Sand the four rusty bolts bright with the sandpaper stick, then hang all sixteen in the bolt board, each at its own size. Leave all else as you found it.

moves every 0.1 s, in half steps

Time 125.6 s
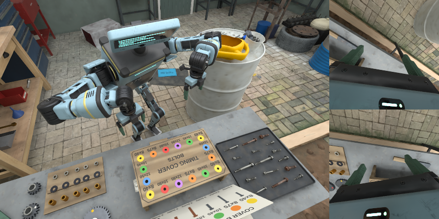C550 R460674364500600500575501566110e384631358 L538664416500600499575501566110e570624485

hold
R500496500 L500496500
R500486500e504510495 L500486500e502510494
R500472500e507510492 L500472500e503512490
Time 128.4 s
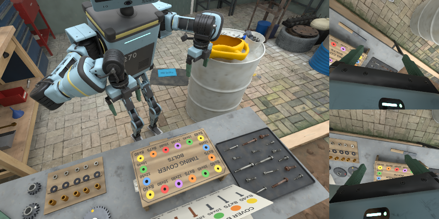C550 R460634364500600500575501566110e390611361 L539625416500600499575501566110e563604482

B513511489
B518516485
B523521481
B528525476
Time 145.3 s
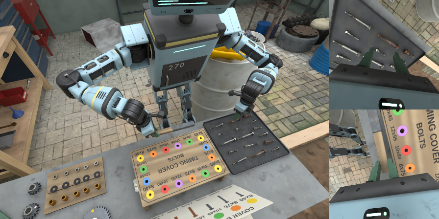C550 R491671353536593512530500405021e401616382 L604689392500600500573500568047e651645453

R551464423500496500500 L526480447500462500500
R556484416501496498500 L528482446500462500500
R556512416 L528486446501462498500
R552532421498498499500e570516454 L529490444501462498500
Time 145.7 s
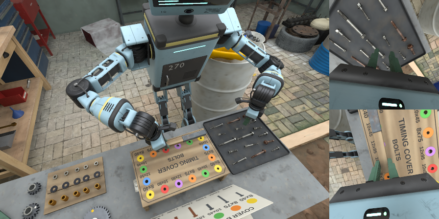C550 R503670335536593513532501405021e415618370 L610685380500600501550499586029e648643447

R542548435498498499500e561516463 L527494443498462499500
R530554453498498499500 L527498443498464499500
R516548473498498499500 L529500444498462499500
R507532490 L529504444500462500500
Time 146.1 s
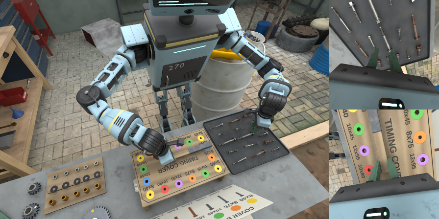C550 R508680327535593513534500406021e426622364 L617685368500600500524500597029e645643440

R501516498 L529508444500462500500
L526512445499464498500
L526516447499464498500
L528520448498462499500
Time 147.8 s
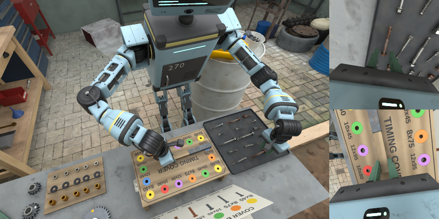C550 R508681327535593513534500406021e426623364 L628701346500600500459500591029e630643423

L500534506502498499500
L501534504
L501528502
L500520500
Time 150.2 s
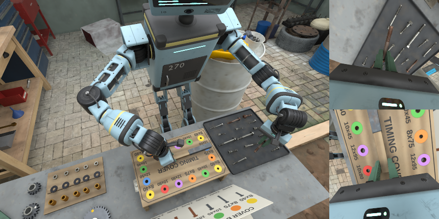C550 R508681327535593513534500406021e426623364 L615682346489599500432492573009e630641422

L421448498502464513500
L418458497502464513500e489490488
L414466496502464513500e495482488
L409470497502464513500e489492488
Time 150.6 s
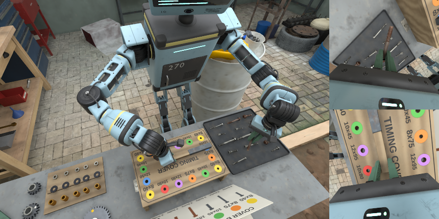C550 R508681327535593513534500406021e426623364 L598672346479598497416484552009e628638419

L409478499504464516500
L409482497502462515500
L407488496502462513500
L407492496502464513500
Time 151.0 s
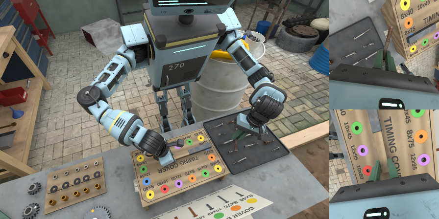C550 R508681327535593513534500406021e426623364 L578668345471595492407474527009e622641417

L407494496502464513500
L407500496502464513500
L408504494500464513500
L407510496500464513500
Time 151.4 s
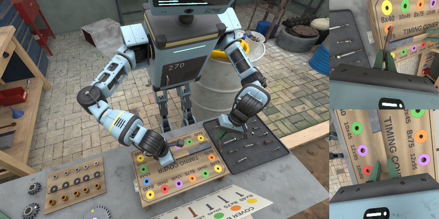C550 R508681327535593513534500406021e426623364 L557668344464592485407464501009e613646414

L411512497502464513500
L420518496502464513500
L435522496500468513500e459534505
L457522498501476511500
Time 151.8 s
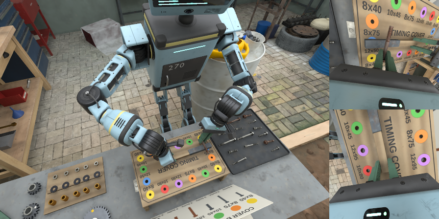C550 R508681327535593513534500406021e426623364 L542671343461589477412457480009e604652414

L480516498500484506500
L494508498
L498504501500498500500
L500500500
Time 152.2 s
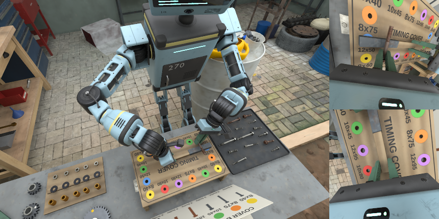C550 R508681327535593513534500406021e426623364 L537674343460588474417453471009e602655415

hold
hold
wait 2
L502500501
hold
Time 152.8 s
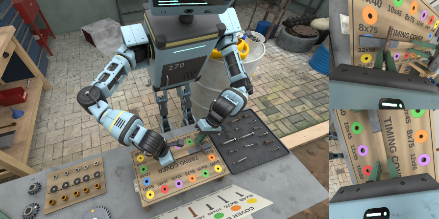C550 R508681327535593513534500406021e426623364 L538674343460588474417453471009e602655415

hold
hold
L500500500496498499500
L500500500490494497500
L500500500487492496500
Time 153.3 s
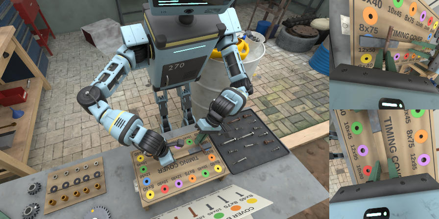C550 R508681327535593513534500406021e426623364 L538674343461588471417453471009e603656416

L501498498487492494500
L501500498491494495500
L500500500492498498500
hold
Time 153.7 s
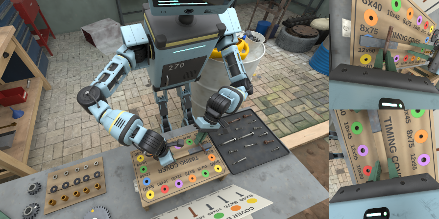C550 R508681327535593513534500406021e426623364 L538674343466586462416454471009e604657417

hold
hold
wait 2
L501506502500498500500
L505512504
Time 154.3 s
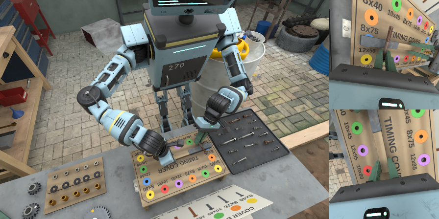C550 R508681327535593513534500406021e426623364 L538675343466586461417453470009e604657417

L503516503
L502514501
L502510501
hold
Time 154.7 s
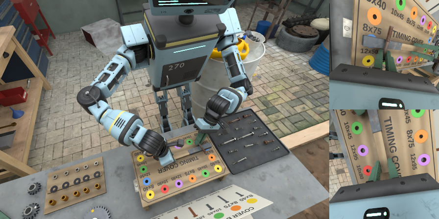C550 R508681327535593513534500406021e426623364 L538677343466586461417453470009e605659419

L500500500
hold
L500498500502502501500
L498496499513508504500
L498492499524512509500
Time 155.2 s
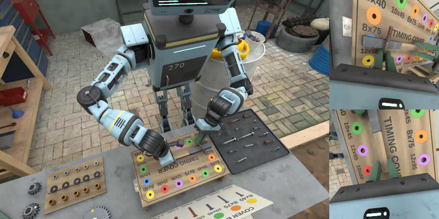C550 R508681327535593513534500406021e426623364 L538677343464587465416454471009e604658418

L498498499519510507500
L500508500
L502510501
L502506501
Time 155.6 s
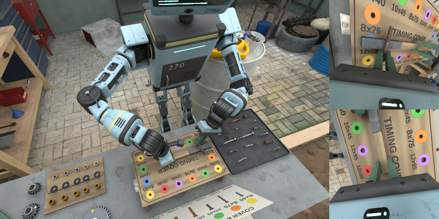C550 R508681327535593513534500406021e426623364 L538677343459588474417453471009e603656416

hold
hold
L462506487
L436506477
L481506494
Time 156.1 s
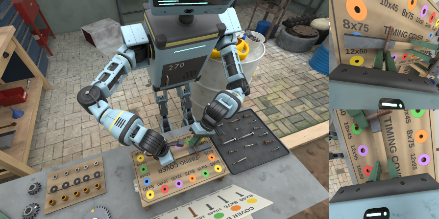C550 R508681327535593513534500406021e426623364 L530677341460588474417453471009e597654413

L553506519
L592506533
L585506531
L519506507
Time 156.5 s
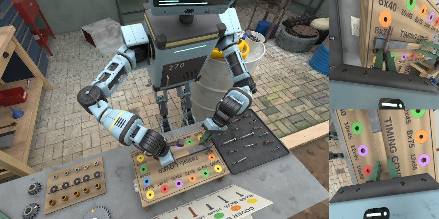C550 R508681327535593513534500406021e426623364 L545677346459587473417452471009e609657419

L447506481
L410506466
L417506470
L483506495e480504496
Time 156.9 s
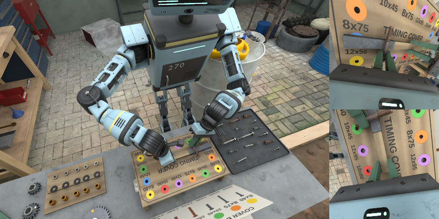C550 R508681327536593513534500406021e426623364 L530677341460588474417453471009e598654413

L553506519
L591506533
L585506531
L517506507
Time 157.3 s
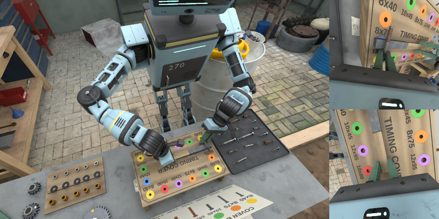C550 R508681327535593513534500406021e426623364 L546677346459587473417452471009e609658419

L445506480
L408506467
L417506470
L485506494
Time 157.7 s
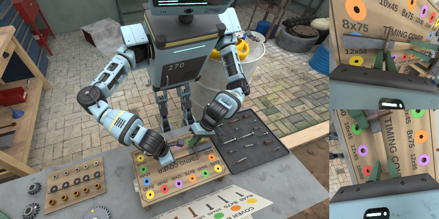C550 R508681327536593513534500406021e426623364 L530677341460588474417453471009e597654413

L555506520
L592506533
L585506531
L517506507
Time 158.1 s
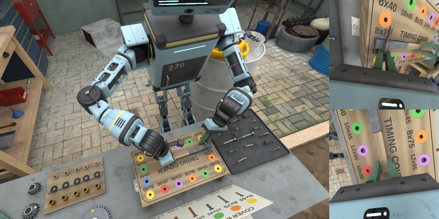C550 R508681327535593513534500406021e426623364 L546677346459587473417452471009e609657419

L445506480
L409506467e421488463
L417506470
L483506495
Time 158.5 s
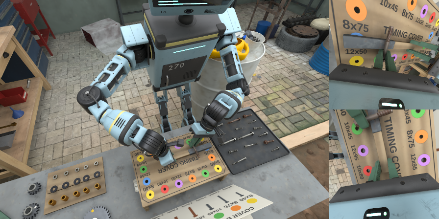C550 R508681327536593513534500406021e426623364 L530677341460588474417453471009e597654413

L553506519
L592506533
L585506531
L517506507
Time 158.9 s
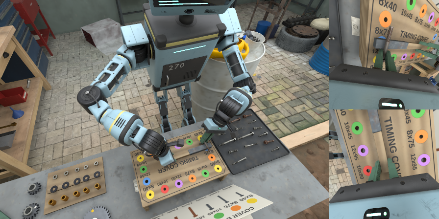C550 R508681327535593513534500406021e426623364 L545677346459587473417452471009e609658419

L445506480
L409506467
L417506470
L483506493
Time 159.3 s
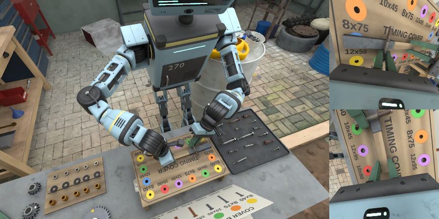C550 R508681327536593513534500406021e426623364 L530677341460588474417453471009e597654413

L555506520
L592506533
L585506531
L517506507
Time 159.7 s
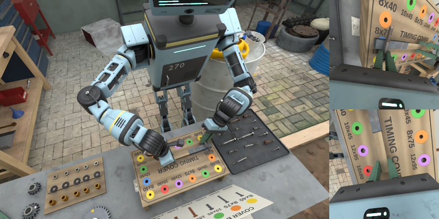C550 R508681327535593513534500406021e426623364 L545677346459587473417452471009e609657419

L445506480e450494477
L409506467
L417506472
L483506495
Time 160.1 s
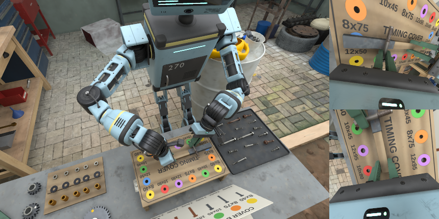C550 R508681327536593513534500406021e426623364 L530677341460588474417453471009e597654413

L555506520
L592506533
L585506531
L517506507
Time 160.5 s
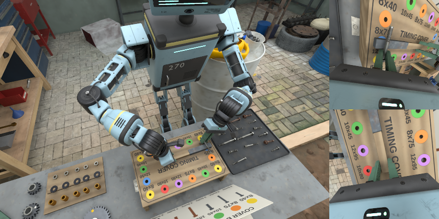C550 R508681327535593513534500406021e426623364 L546677346459587473417452471009e609657419

L453506482
L447506481
hold
hold
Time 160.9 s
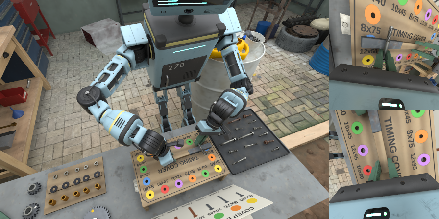C550 R508681327535593513534500406021e426623364 L538677343459588474417453471009e603656416

hold
L508496500
L518486501501500498500
L542474500499506496500
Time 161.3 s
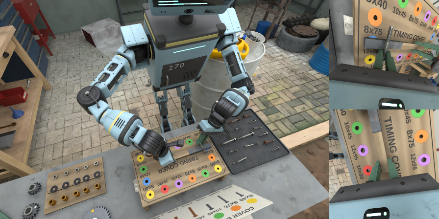C550 R508681327536593513534500406021e426623364 L541675343460588474416454471009e605655416

L564470502500516494500
L580476503498526491500
L587484502499532489500e542478506
L591492503500536487500
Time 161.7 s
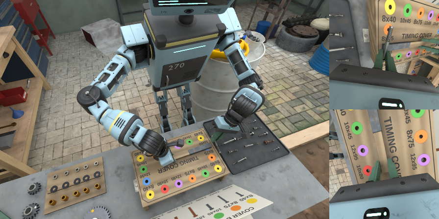C550 R508681327536593513534500406021e426623364 L556670344462590480410459486009e614650417

L591496503498536487500
L591500503498536487500
L591504503498536487500
L590510505498536487500
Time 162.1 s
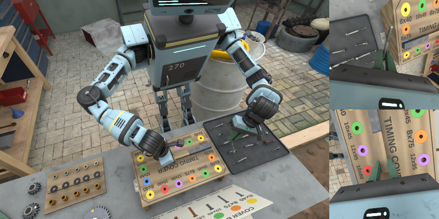C550 R508681327536593513534500406021e426623364 L578670345467594489406469516009e622644419

L591512503498536487500
L591518503500536485500
L591522503498538485500
L588528505498538487500
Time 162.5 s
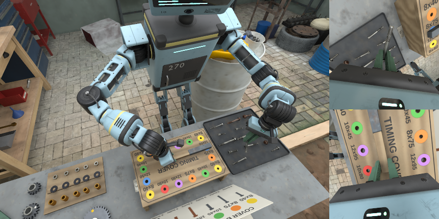C550 R508681327536593513534500406021e426623364 L598675346475597496411479542009e629640421

L587530502498536487500
L583538501498536487500
L579546502498536487500
L572554502498536487500
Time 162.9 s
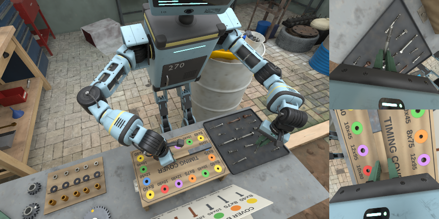C550 R508681327536593513534500406021e426623364 L615684346484599500424488564009e632638423

L564562502498536487500
L553572503498538487500
L545576503498538487500
L531574501498536487500
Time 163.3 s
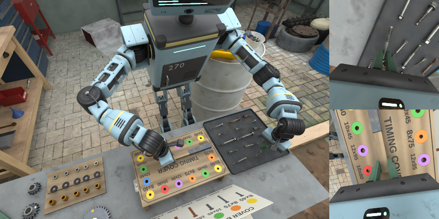C550 R508681327536593513534500406021e426623364 L627699347495600502444496583009e632640423

L516564501497532489500
L508546500498524491500
L504528499498516493500
L500514500
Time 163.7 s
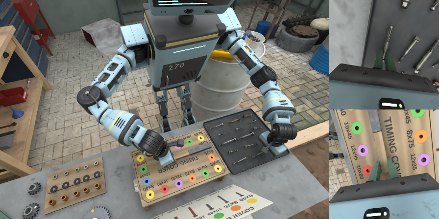C550 R508681327536593513534500406021e426623364 L628708347501600500458500591009e629643423

L500504500
hold
hold
L500502500500500500512
hold
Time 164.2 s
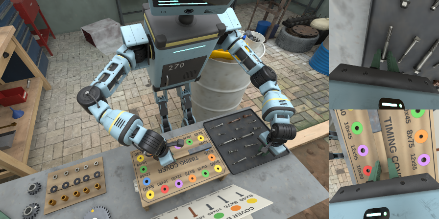C550 R508681327536593513534500406021e426623364 L628708347501600500458500591020e629643423

hold
hold
L500494500
L499480502
L496460513499500502500e520496516
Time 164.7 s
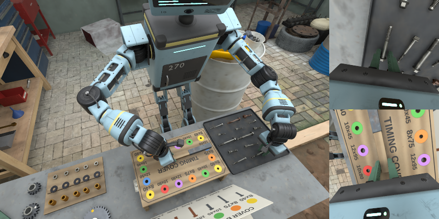C550 R508681327536592513534500406021e426623364 L628706347501600500458500591021e630643424

L489440532e538496534
L482438555499500504500
L474448574498502506500
L471460585498502508508
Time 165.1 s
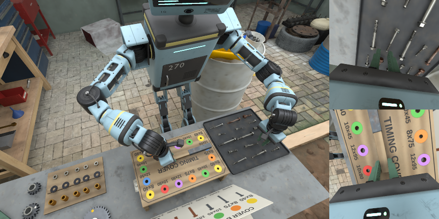C550 R508681327536593513534500406021e426623364 L625694358499600499459501591021e641642434

L467472591500502508500
L468484595500502508500
L468494597498502508500
L466502596497502510500
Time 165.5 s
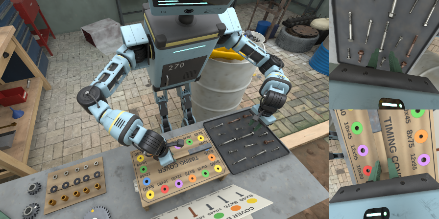C550 R508681327536593513534500406021e426623364 L618690378494600497460501592029e650643451

L466510596499502510500
L468520589500502508500
L474530574498502508500
L481532551
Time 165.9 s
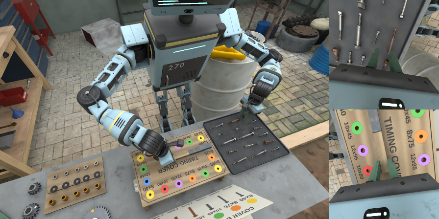C550 R508681327536593513534500406021e426623364 L611694396488599495462500592029e655644467

L490528528501500504500
L495520511499500504500
L499510502499500502500
hold
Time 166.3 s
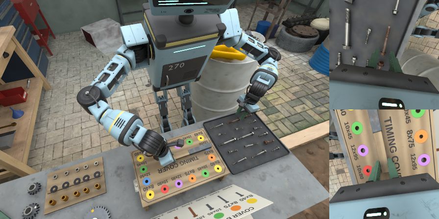C550 R508681327536593513534500406021e426623364 L610698400486599494462500592029e656644471

L500500500
hold
hold
L498514499
L498528499
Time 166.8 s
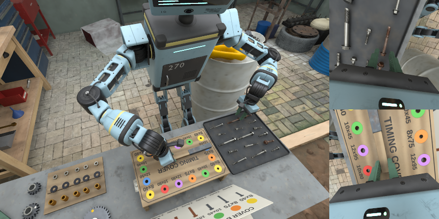C550 R508681327536593513534500406021e426623364 L610700400486599494462500592029e655645471

L496534499
L496532499
L498528499
L498522499499502502500
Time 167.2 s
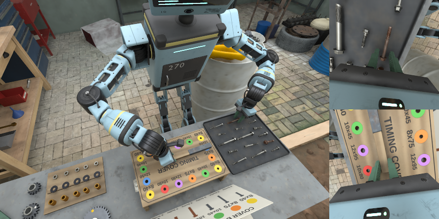C550 R508681327536593513534500406021e426623364 L609707400486599494462500592029e654648471

L498512499
L500504500500500500500
hold
hold
L500500500500500500471
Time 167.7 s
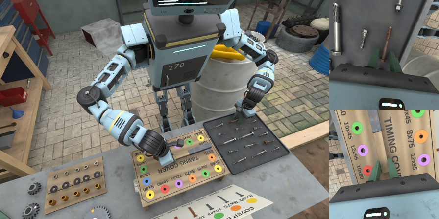C550 R508681327536593513534500406021e426623364 L609708400485599494462500593029e654648471

hold
hold
hold
hold
hold
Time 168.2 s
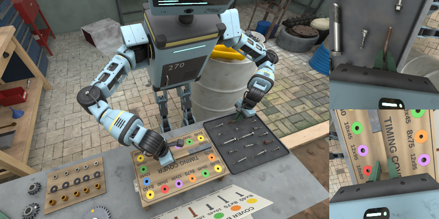C550 R508681327536593513534500406021e426623364 L609708400485599494462500593009e654648471

L500488500
L499474498500498500500
L495452494499492502500
L490432491501486504500
